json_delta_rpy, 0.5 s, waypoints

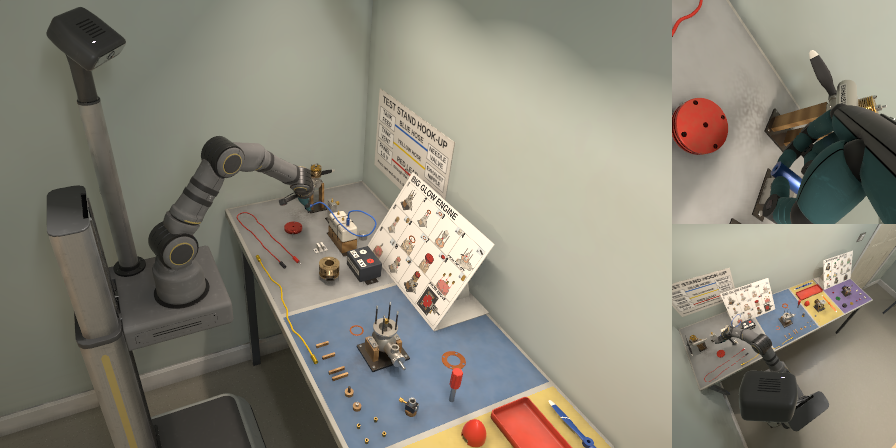R 527 238 108, 28 -4 -96, 20 98 1, 3, tips 11 28 90, 15 47 92, 5 38 52. Base. Camera -25 -1198 1108, 34 75 -57, 92 -40 2

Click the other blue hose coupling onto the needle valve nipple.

{"arm": {"position": {"x": -18.4, "y": -13.8, "z": -5.8}, "rotation": {"roll": 1.5, "pitch": 11.2, "yaw": -7.7}, "grip": 0.00, "thumb": {"thumb_x": 1.4, "thumb_y": 5.2, "thumb_z": -2.3}, "index": {"index_x": 0.7, "index_y": -4.4, "index_z": -2.4}, "middle": {"middle_x": 0.0, "middle_y": -0.1, "middle_z": 0.0}}, "base": {"forward": 0.0, "left": 0.2, "turn_left": 0.0}}
